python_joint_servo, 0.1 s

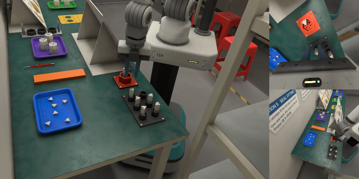R joints 19 19 131 -1 30 -29, 426 -127 99, 0 -1 -100, -19 98 -1, 25. Torso joints 488. Camera 1114 -19 579, -77 -10 -62, -20 97 10
arm.servo_j([0.330, 0.337, 2.278, -0.017, 0.523, -0.510])
arm.gripper.move(0.025)
torso.move(0.488)

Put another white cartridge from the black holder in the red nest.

arm.servo_j([0.245, 0.400, 2.171, 0.000, 0.566, -0.492])
